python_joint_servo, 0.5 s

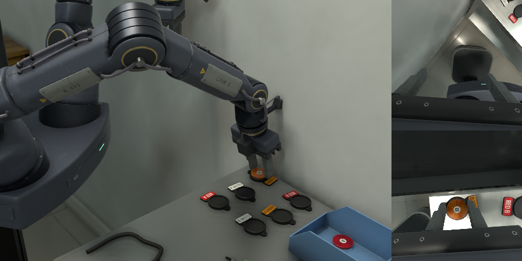R joints -18 69 15 70 -37 41 -5, 566 105 23, 17 23 -96, 81 -58 0, 39. L joints -15 -3 1 117 -20 73 23, 317 205 259, 0 0 -100, 0 -100 0, 110. Torso joints 509. Camera 646 -904 653, -21 86 -47, 97 23 0
right.servo_j([-0.317, 1.205, 0.254, 1.227, -0.644, 0.708, -0.087])
right.gripper.move(0.039)
left.servo_j([-0.259, -0.058, 0.022, 2.048, -0.350, 1.271, 0.407])
left.gripper.move(0.110)
torso.move(0.509)

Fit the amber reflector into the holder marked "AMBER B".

right.servo_j([-0.340, 1.237, 0.250, 1.158, -0.632, 0.802, -0.097])
right.gripper.move(0.037)
